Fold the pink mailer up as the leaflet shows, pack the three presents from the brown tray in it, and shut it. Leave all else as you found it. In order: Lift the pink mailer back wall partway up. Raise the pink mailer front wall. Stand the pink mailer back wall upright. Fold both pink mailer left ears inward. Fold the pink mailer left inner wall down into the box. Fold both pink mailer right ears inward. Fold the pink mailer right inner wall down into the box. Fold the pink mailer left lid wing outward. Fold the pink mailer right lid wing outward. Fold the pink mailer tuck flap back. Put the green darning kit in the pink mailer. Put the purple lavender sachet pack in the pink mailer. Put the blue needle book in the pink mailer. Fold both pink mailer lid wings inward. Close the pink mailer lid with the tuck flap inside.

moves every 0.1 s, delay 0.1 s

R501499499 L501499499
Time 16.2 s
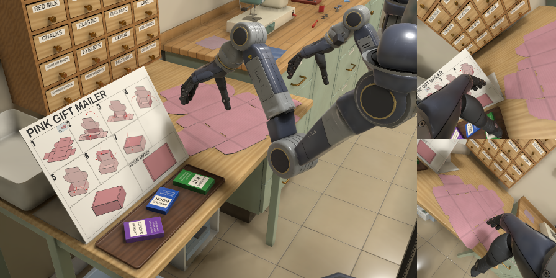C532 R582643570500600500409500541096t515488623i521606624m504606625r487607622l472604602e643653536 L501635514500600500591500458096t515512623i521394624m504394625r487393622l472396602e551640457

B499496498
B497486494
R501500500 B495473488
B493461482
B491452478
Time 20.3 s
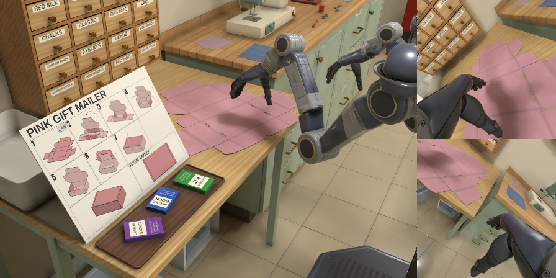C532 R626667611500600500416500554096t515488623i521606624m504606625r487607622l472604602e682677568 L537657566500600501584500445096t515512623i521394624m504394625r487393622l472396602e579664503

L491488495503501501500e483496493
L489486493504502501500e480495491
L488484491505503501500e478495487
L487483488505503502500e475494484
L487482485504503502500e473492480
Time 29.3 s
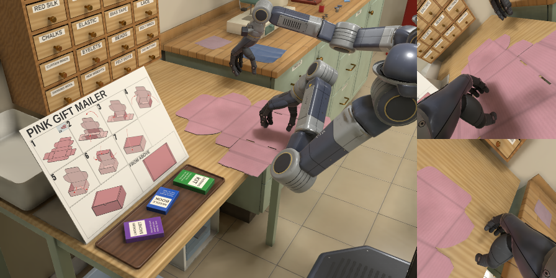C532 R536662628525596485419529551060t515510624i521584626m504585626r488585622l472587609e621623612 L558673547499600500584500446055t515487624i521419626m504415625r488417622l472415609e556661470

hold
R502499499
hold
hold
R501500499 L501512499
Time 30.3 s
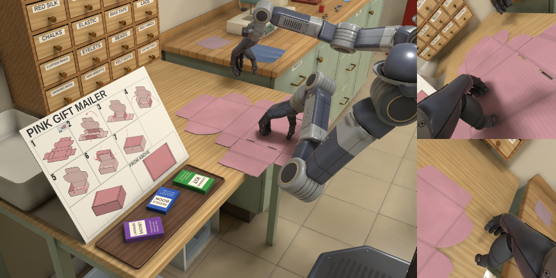C532 R537663628525596485419529551060t515509624i521584626m504584626r488585622l472587609e621624612 L558681547496600503584505447056t515489624i521419625m504418625r488417622l472415609e560665465

L503507498506500511500i500499500m500499500
R499501499 L503507498507500511500
R500501500 L503507498507500511500
L502507498506500510500i500498500
R500501500 L501507499503500506500t500499500
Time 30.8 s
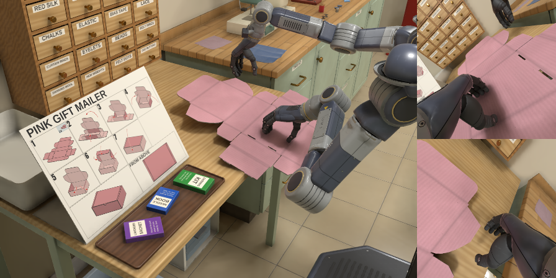C532 R537663628525596485419529551060t515509624i521584626m504584626r488585622l472587609e621624611 L559681547476596516581529449056t515489624i521418625m504418625r488417622l472415609e564667457

R499501497 Li501498500
R492500487 Lm500499501
R485500477
R482500472 Lt501500501
R484499472
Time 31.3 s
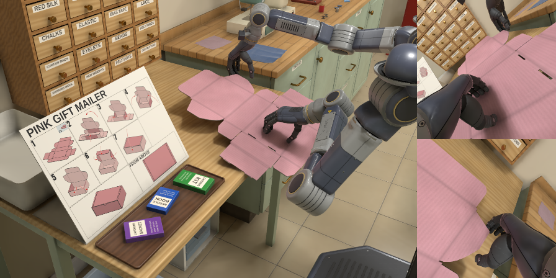C532 R531664619525596485419529551060t515509624i521584626m504584626r488585622l472587609e616624608 L559681547474595517580531449056t515489624i521418625m504418625r488417622l472415609e564668457

R493496481 L498506501496500495500
R503493491500500501500 L496506502493500490500
R508492496 L496506502491500487500
R508492495500500501500i500498500 L497506502490500487500
R507492494i500497500e507498506 L497507502491500487500i500498501
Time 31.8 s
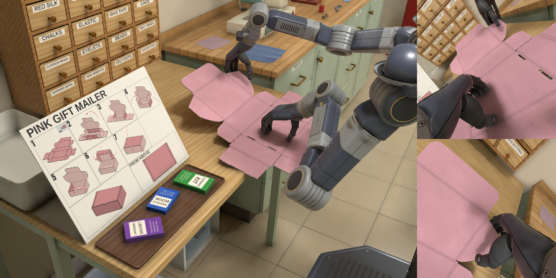C532 R531660613524596485419528552061t515509624i521587625m504584626r488585622l472587609e616625608 L558681547490599506584512447056t515489625i521418625m504418625r488417622l472415609e563667463

R509489494501498501500i501496500 L498507501492500487500
R517478490502493503500i501496500 L499506500494500491500m500497502
R526467487502489505500 Li500498500
R531466485502486506500i500497500 L502507499
R532472484502484505500 Lt500500499i499497500
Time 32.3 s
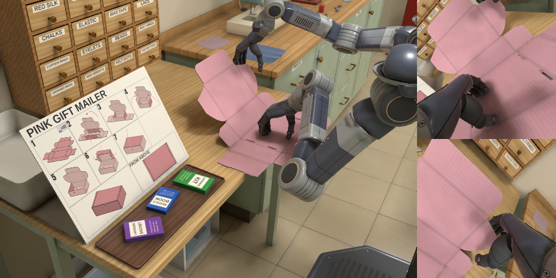C532 R542648608518598492410520540060t515509624i521584625m504584626r488585622l472587609e626625615 L558680548501600500585499447055t515489625i521419625m504419625r488417622l472415609e561666466

R532477484502484505500 Li499497500m501496501
R532481484502484505500e525505510
R533485483501484505500e527507509
R533489483500484505500 Li500497500
R533494484500484505500
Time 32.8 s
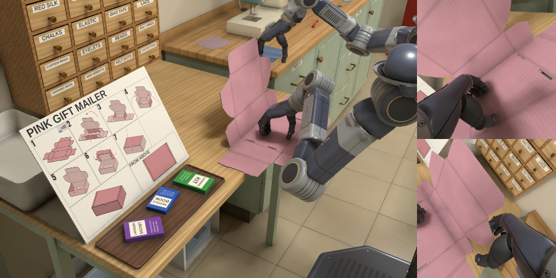C532 R560638599509600499401509511060t515509624i521584625m504584626r488585622l472587609e641630620 L558681548501600500584499447056t516489624i521418625m504418625r488417622l472415609e561666466

R533498484500484505500 Lm501496502
R532502484499484505500 Li499497501
R532505485499484505500i501498501
R531509485499484505500e530524492
R528510486499486505500e529523490
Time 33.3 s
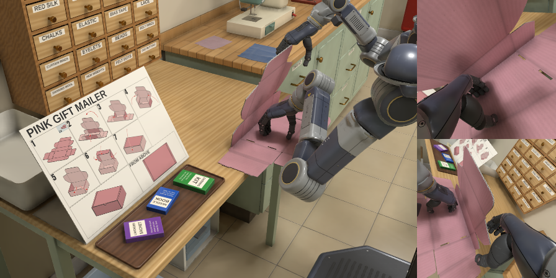C532 R578640591498600500402498480060t515509624i521584626m504584626r488585622l472587609e656642617 L558680548501600500584500447056t516489624i521418626m504418625r488417622l472415609e561665466

R517507491499491503500i500498500
R504502498499498500500
R489495510500507497500 Lm501496501
R478491520501513494500 Li500497499
R475490527501516494500i500499499
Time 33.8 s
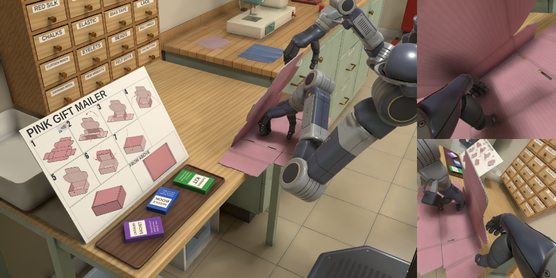C532 R577640593499600500402499482059t515509624i521583626m504584626r488585622l472587609e656641618 L558680548501600500584500447056t516489624i521418626m504418625r488417622l472415609e561665466

R478492532500517494500
R483495540500516494500
R487498542501515495500i499500500
R493500527501510497500e499488505
R497500509i500501500e501493503 Lm500496502
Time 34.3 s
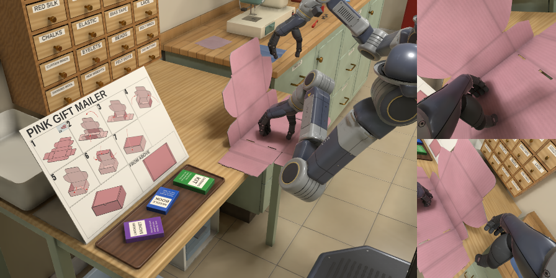C532 R569638612509600499401509509059t515509624i521583625m504584626r488585622l472587609e650632622 L558681548501600500585499447056t516489624i521418625m504418625r488417622l472415609e561666466

Re499499500 Lm500495502
Li499497501
hold
Li500497501
R500500499
Lm500496502
R499500499
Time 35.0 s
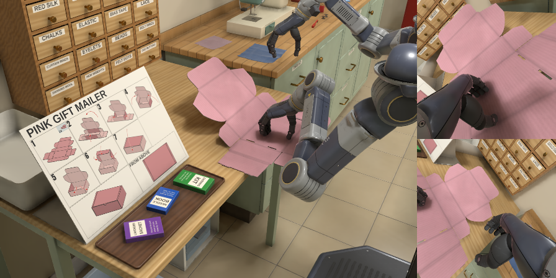C532 R569638612509600499401509510060t515509624i521584625m504584626r488585622l472587609e650632622 L558680548501600500584500447056t516489624i521418626m504418625r488417622l472415609e561666466

Li500498500
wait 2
L501488499499500499500e491493507
L501473498500500501500e485487514
L501477499i500501499m500501499
L502491499m500503498
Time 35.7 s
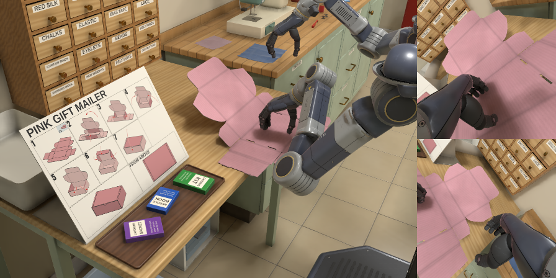C532 R568638613509600499401509510060t515509624i521584625m504584626r488585622l472587609e650632622 L558673548499600500585500447059t516489624i521416625m504414627r488417622l472415609e557662470

Li500502500m500503498
Lm500502499
B499500500
B492500500
B479500500
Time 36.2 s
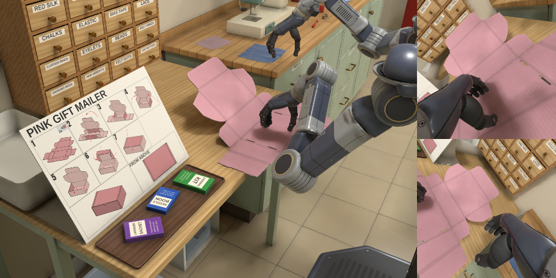C532 R569638612509600499401509510060t515509624i521584625m504584626r488585622l472587609e651632621 L559673547500600500585500447056t516489624i521418625m504417625r488417622l472415609e558662470

L503498497 B465500500
B454499501
B446499501
B442499501
B443499501
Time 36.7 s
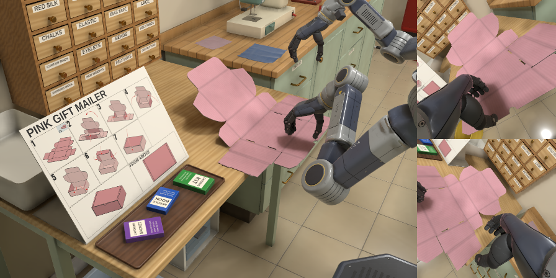C532 R592638598509600500401509510060t515509624i521584625m504584626r488585622l472587609e673632607 L581673533500600500585500447056t516489624i521418625m504417625r488417622l472415609e580662456

B448499501
B457500500
B468500500
B482500500
R498501500
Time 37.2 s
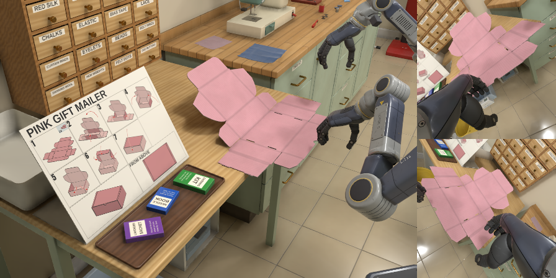C532 R610637586508600500401508509060t515509624i521584625m504584626r488585622l472587609e691632596 L599672521499600500585501447056t516489624i521418625m504417625r488417622l472415609e598662445

hold
hold
hold
hold
hold
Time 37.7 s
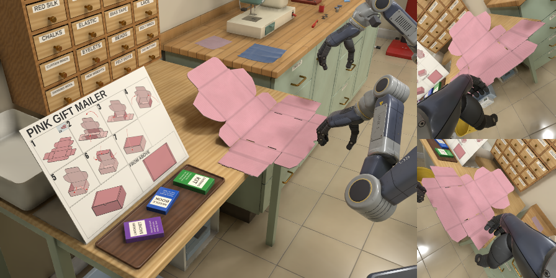C532 R609638587509600499401509509060t515509624i521584625m504584626r488585622l472587609e690632596 L599673522500600500585500447056t516489624i521418625m504417625r488417622l472415609e597662445

hold
hold
hold
hold
R499505493500500503500 L492500504500508502500
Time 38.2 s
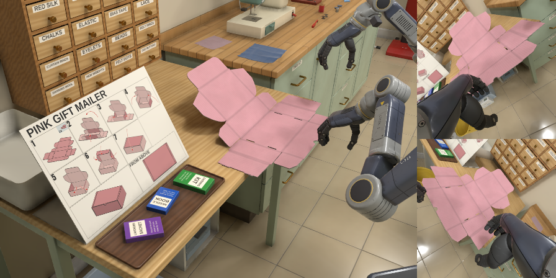C532 R609638587509600499401509509060t515509624i521584625m504584626r488585622l472587609e691632596 L599673522500600500585500447056t516489624i521418625m504417625r488417622l472415609e597662445

R496511487501500506500 L483500510499515503500
R495513485501501507500 L480500512499518504500
R495513485501501506500 L480500512500518504500
R495514485501501506500 L480500511500518504500
R495514485501501507500 L480500511500518504500
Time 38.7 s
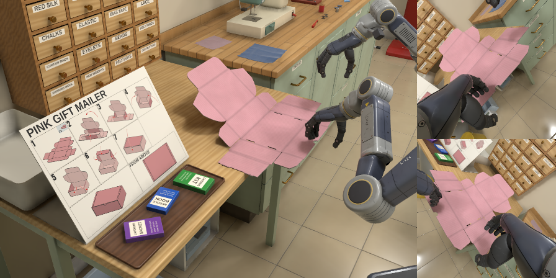C532 R606645579497600501401497511060t515509624i521584625m504584626r488585622l472587609e693642592 L588673528493600499563504422056t516489624i521418625m504417625r488417622l472415609e593658439

R495513486501500507500 L480500511500518504500e489488492
R495513486501500507500 L480500512499518504500
R495513485501501506500 L480500512499517504500
R495513485500501506500 L481500511500517503500
R496514485500500507500 L481500511500518503500
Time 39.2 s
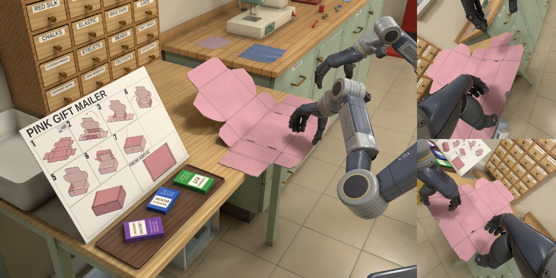C532 R602653572485599502402485512060t515509624i521584625m504584626r488585622l472587609e696652586 L576674535486599501533505406056t516489624i521418625m504417625r488417622l472415609e588652437

R496514486501500507500 L480500511500518504500
R495513486501500507500e508516486 L481500511500518504500
R495513485501501506500 L481500512500518504500
R496514486501501506500 L480500512500518504500
R495514486501500507500 L480500511499518504500
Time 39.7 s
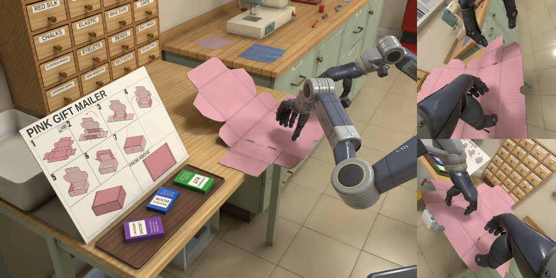C532 R599661564473596504405472512060t515509624i521584625m504584626r488585622l472587609e700662577 L565674542480598506498505400056t516489624i521418625m504417625r488417622l472415609e583645440

R495514485501500507500 L481500511499518504500
R496514485501501507500 L480500511500518504500
R496513486501501507500 L480500511500518504500
R495513486501500506500 L481500511499518504500
R495514486501500506500 L480500511499518504500
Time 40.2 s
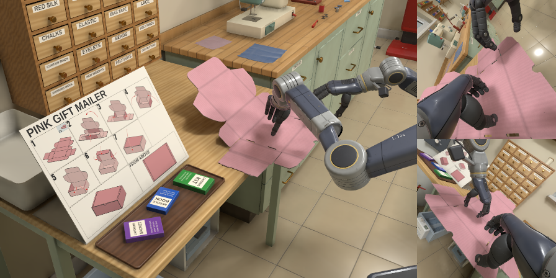C532 R595668557461592506409460512060t515509624i521584625m504584626r488585622l472587609e705672563 L553674549476597511464502407056t516489624i521418625m504417625r488417622l472415609e580638449

R495513486500501506500 L481500511500516504500
R498508491500501504500 L490500506500510503500
L498500501
L500499499
hold
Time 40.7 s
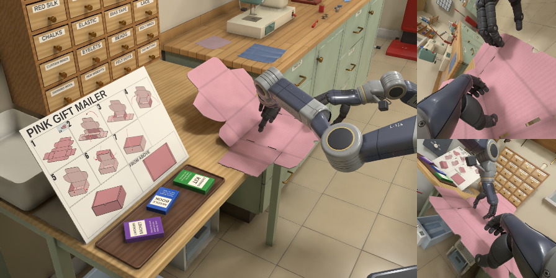C532 R593672553455589507412455513060t515509624i521584625m504584626r488585622l472587609e708676554 L548674552475596515450500414056t516489624i521418625m504417625r488417622l472415609e580634457

hold
hold
R501499500
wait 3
R501506500e504499500 L501511500e501501501
R501513500e507501495 L501521501
R500516500e506503491 L501521500
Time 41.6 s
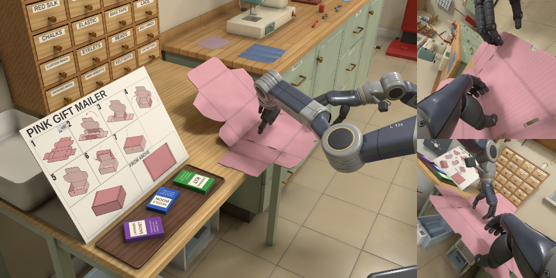C532 R593675553455589507412455513060t515509624i521584625m504584626r488585622l472587609e709676554 L548679553475596515450500413056t516489624i521418625m504417625r488417622l472415609e581635457

R499515501e505503491 L501516500
R495516504e501501497 L500514498
R490515507 L500514498
R487503510500502498500 Lt500500501i502497501
R486487512500504497500
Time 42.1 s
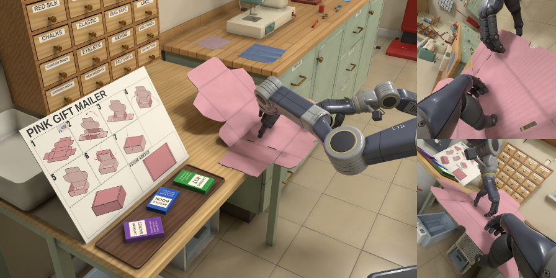C532 R590681556457590507411456514060t515509624i521584625m504584626r488585622l472587609e708676554 L548680553475595517450502413055t515489624i519420625m504417625r488417622l472415609e581636457

R486474513499505497500 Li503496501
R486467515499507496500t498505500
R481469518499508495500t498510500
R476474522499508496500t498512500 Li504496500
R473483525499509497500t498513500e466476523
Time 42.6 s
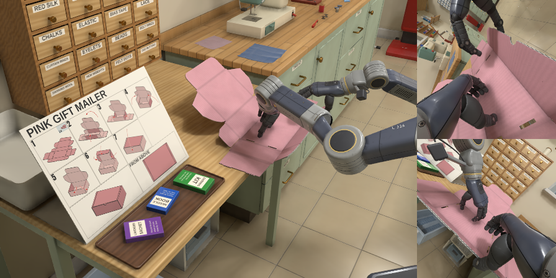C532 R581667564465593510411464526066t517503624i521584625m504584626r488585622l472587609e690666570 L548680553474595516451501413055t515487625i519418625m504417625r488417622l472415609e581636457

R472494526500509498500t497513500e472480516 Lt500502500
R474505525500508499500t497513500 Li505497501
R479512523500507500500t496511500 Lt501503500
R488510515501505500500 Li505498501
R498503507t495506500 Li505498501
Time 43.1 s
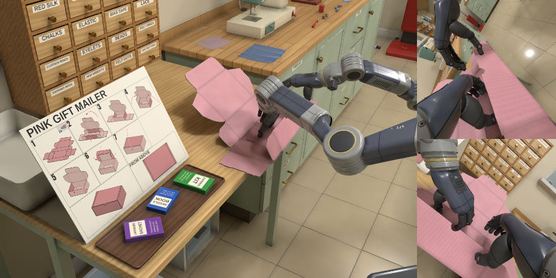C532 R569668575469594513414467539056t516513624i521584625m504584626r488585622l472587609e679659574 L548680553474595517451502413055t515487624i520418625m504417625r488417622l472415609e581636457

R507489501t496504500 Lt500503500
R514478498 Lt500504500i505497501
R517472496t498501500 Li505497501
R516473496
R510483498t500499500
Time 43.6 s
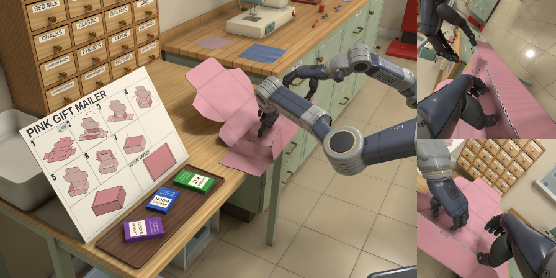C532 R576657574469594514414466539054t512515624i521584625m504584626r488585622l472587609e680658576 L548680554475595517451503413056t516488624i521418626m504417625r488417622l472415609e581637457

Rt502496500
Rt503495500
Lt499503500
Li505496500
Lt499503501
Rt500499500
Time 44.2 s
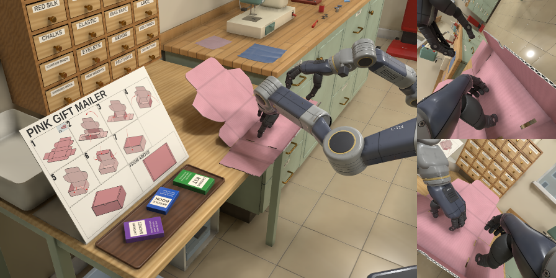C532 R576656574469594514414466539059t515510624i521584625m504584626r488585622l472587609e679657576 L547680553475595517451503413057t515489624i521418625m504417625r488417622l472415609e581637456

R499500500
Re501497503
hold
Lt501498500i501501501m500501500
Lt501491499i499505500m500503500
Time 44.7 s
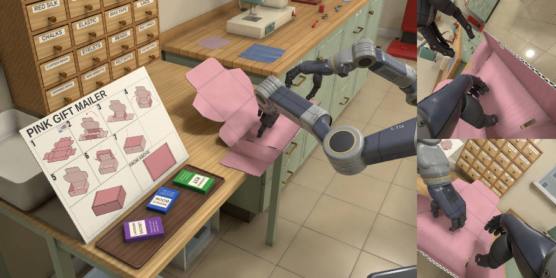C532 R576656574469594514414466539059t515510624i521584625m504584626r488585622l472587609e680657577 L548680553474595517451502413057t514489625i522418625m504417625r488417622l472415609e581636457

R501501507496500501500t500492500i500508500m500508499r500507500l501503500 Lt501484498i499509500m500504500
R503501519488499502500t500486500i500514501m500514500r500514500l500509497 Lt502484498
R505501528483498503500i500513500 Lt503489499i501507500
R505501530482498503500l499507497 Lt502499500i502504500m500499500
R504501530482499503500 Lt501505501i502502500
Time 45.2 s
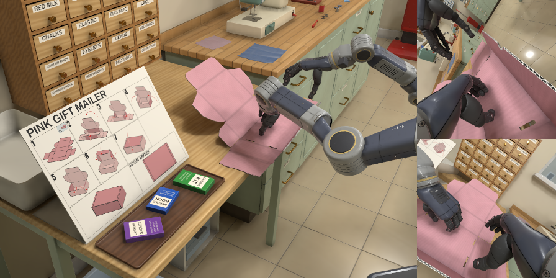C532 R578656582466594496414471543086t515497624i521597626m504597626r487598622l473593608e685657578 L548680554475595517450503414041t514477623i519420625m504421625r488417622l472415609e581637457

R504501530482499503500 Lt501507501i502501501m500498500
R505501529481498503500 Lt501508501i502500501
R505501529481498503500 Lt501509501
R503502529482499503500l500502499 Lm500499500
R502503529482499503500 Lt502507501i502499500
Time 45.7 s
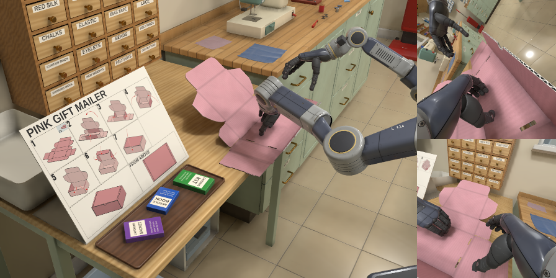C532 R580656597462584462414483549088t515495624i521598625m504598626r487599622l472597606e687655581 L548680554475595517450503414045t513480624i519420625m504419625r488417622l472415609e581637457

R495508530484499503500 Lm500499500
R482516530488499502500
R469522525493499501500 Lt502507501i502499501
R461525520499500500500
R460526510503501499500
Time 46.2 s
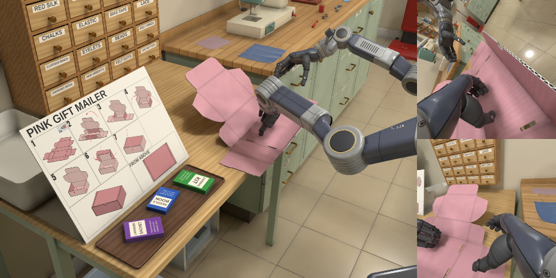C532 R571664612460572443414491549088t515495624i521598625m504598626r487599622l473597606e673644584 L548680554475595517450502413047t514481624i519420624m504418625r488417622l472415609e581636457

R463526498
R470524485503501500500
R479519473
R487515467e505520491
R494510466
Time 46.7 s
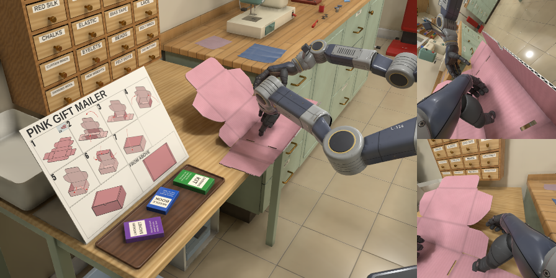C532 R555676606460574446414489550088t515495624i521598625m504598626r487599622l473597606e663644578 L548680554475595517450502414047t514481624i519420625m504418625r488417622l472415609e581637457

R501504469499500500500
R507498474498500501500
R511496478498500502500
R512500477498499503500i501495502
R510506478501498505500i501491503l500502499
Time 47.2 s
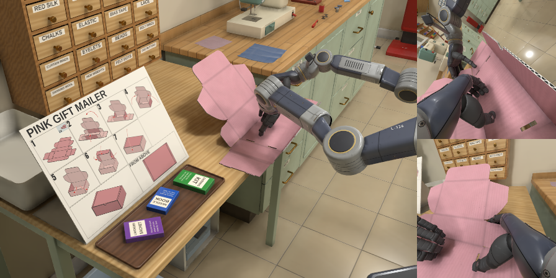C532 R558675593456571445415487552092t515495624i520607623m504598626r487599622l472597606e674655575 L548680554475595517450502414047t514482624i519421625m504418625r488417622l472415609e581637457

R506512483505497509500i501487504
R503513492508498513500i500490503l499503499
R503516495508498514500i500492502l499502499
R502516497507499511500i499494501
R500517496
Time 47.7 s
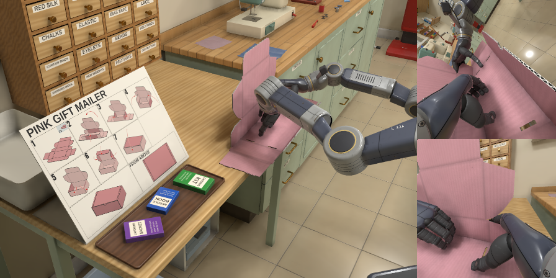C532 R560677589442565451420464548085t522497625i522595627m504598626r487599622l472599605e679665567 L548680554475595517450502413048t513482624i519419625m504418625r488417622l472415609e581637457

R498516495502500501500t490498500i499499500
Rt487497500i499500500
Rt485496499i499501500
Rt483496498i499501499
Rt487499500i500501500r500494500l501498501
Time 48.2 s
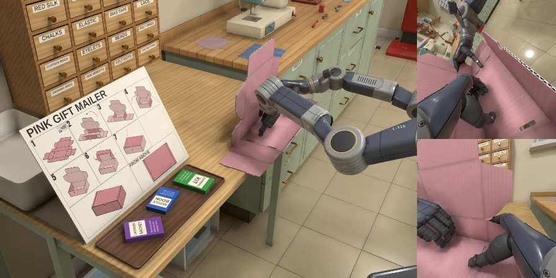C532 R561677589441564452420462547084t525498626i521595626m504598626r487599622l472599605e679665567 L548680554475595517450502413049t513482624i519419625m504418625r488417622l472415609e581637457

Rt490506501i500497501m500498500l501495502
Rt490508501i500496501
Rt490510501i500494501m500497500
Rt490513501i499493501m500497500
Rt490509501i500495501m500498500
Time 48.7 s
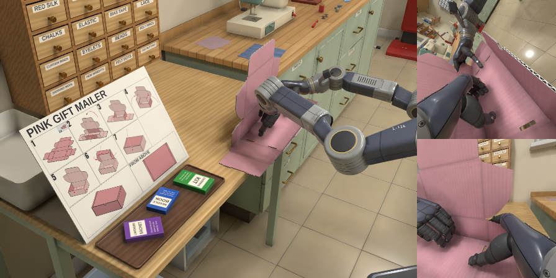C532 R561678589441565452420462547077t526503626i521594626m504596626r488593622l473594607e680665566 L548680554475595517450502413049t513482624i519419625m504418625r488417622l472415609e581637457

Rt489503500i500497500r500499500l500499501
Rt489496499i500500499m500501500
Rt489492499i500502500
Rt489491499i500503500m500502500r500499500
R499512497t489490499i500502500
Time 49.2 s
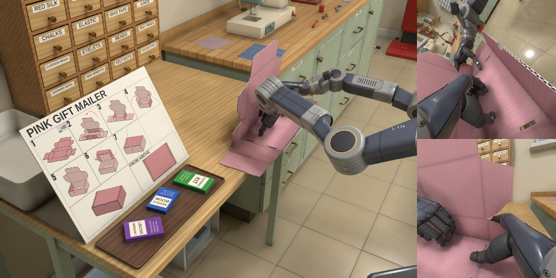C532 R560678588440564452421461547072t527508626i521594626m504595626r488593622l473593608e680665566 L548680554475595517450502413049t513482624i519419625m504418625r488417622l472415609e581637457

R499513497t488490499 L500508495t502506500i502498500m500499500r500499500
R499514497t488489499 L502492493497498500500t502513502i502493502m500492501r500493501l500494499
Rm500501500 L503477488498494499500t501520501i502485502m500483501r500486500l500489497
Ri499500500 L495474477499489497500t500522499i501484500m500479500r500481500l501487495
L488485466499485494500i500488499r500487499l500488495
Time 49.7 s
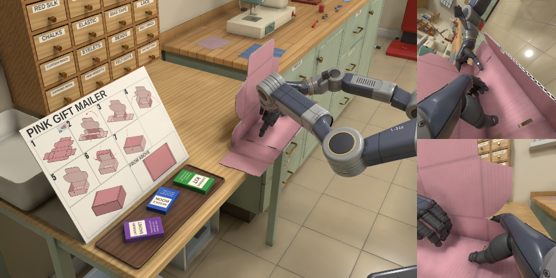C532 R560679589440564452421462547075t529506626i522596626m504596626r488592622l473593608e679665566 L549674549475596513456501410077t515499626i521407627m504407626r488408622l472407608e579636450

Rt486490498 L484494463499483493500i500493498r500491499e497502470
R500514494 L482498463499483493500e499502472
Ri500499500 L482499463499483493500e500502474
R501515495 L482499462499484493500r500499500
L482499462499484493500
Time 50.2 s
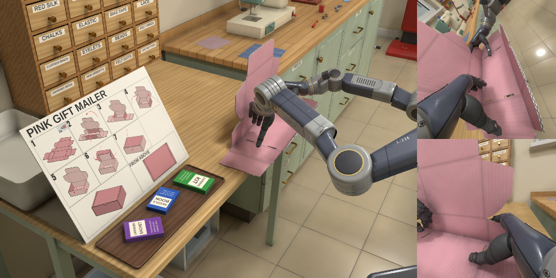C532 R560679589440564452421461547076t529506626i521598625m504597626r488592622l473593608e680665566 L540672529485599505487503401096t515510624i521397625m504396625r487396621l472397603e579638434

L482499463499483492500
L482499463498483492500
L479500468498484493500e501496485
R500514495 L472502483499485495500e496491498
L465504500500486497500
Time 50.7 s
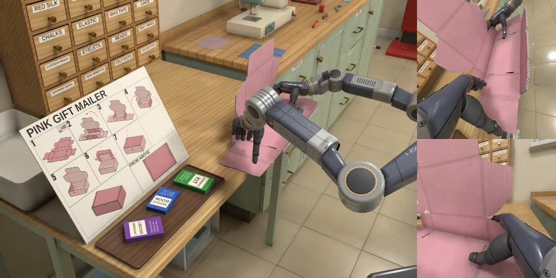C532 R560679589440564452421461547075t529507626i521598625m504597626r488592622l473593608e680665566 L529671509498600501519501402096t515510624i521396625m504396625r487395621l472397603e580637426

L463507519500489498500
L471507532499492500500
L494506538
L516504531
L530503508500502501500e504511487
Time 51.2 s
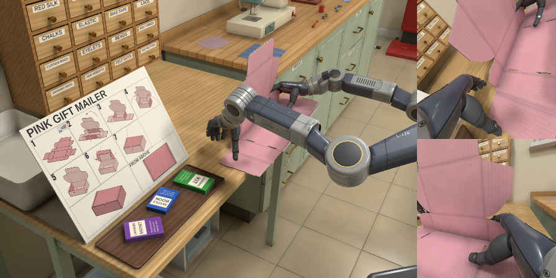C532 R560679589440564452421462547076t529506626i521598625m504597626r488592622l473593608e680665566 L518674522501600500534499406096t515510624i521396625m504396625r487395621l472397603e577633442

L535502490501503501500e507516470
L539502491501505500500e508516474
L540501504500506499500
L535501519
Rt486490499 L527501524500503500500
